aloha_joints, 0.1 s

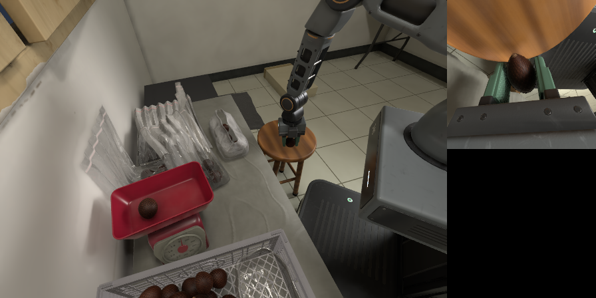R joints 25 69 103 -4 16 46, 386 -155 493, -13 4 -99, -91 -40 11, 37. Torso joints 367. Camera 309 464 1089, 37 -57 -74, -87 -49 -6
[0.433, 1.212, 1.794, -0.077, 0.273, 0.809, 0.40, 0.367]

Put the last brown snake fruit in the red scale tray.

[0.426, 1.134, 1.854, -0.062, 0.287, 0.802, 0.37, 0.367]
